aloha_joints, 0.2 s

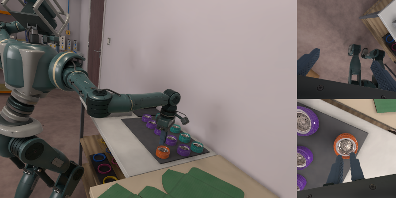R joints 105 122 -98 88 -98 95 -125, 147 -687 75, 0 0 -100, -100 -2 0, 15. L joints 140 64 -110 111 119 -107 47, 358 302 301, 0 0 -100, 0 -100 0, 110. Torso joints 317. Base. Camera -597 -900 499, 88 37 -30, 43 -89 15
[2.446, 1.119, -1.914, 1.934, 2.082, -1.861, 0.827, 1.00, 1.827, 2.121, -1.704, 1.528, -1.711, 1.653, -2.176, 0.14, 0.317, 0.000, 0.000, 0.000]

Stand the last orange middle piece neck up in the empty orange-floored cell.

[2.446, 1.119, -1.914, 1.934, 2.082, -1.861, 0.827, 1.00, 1.827, 2.110, -1.757, 1.486, -1.708, 1.597, -2.199, 0.14, 0.317, 0.000, 0.000, 0.000]
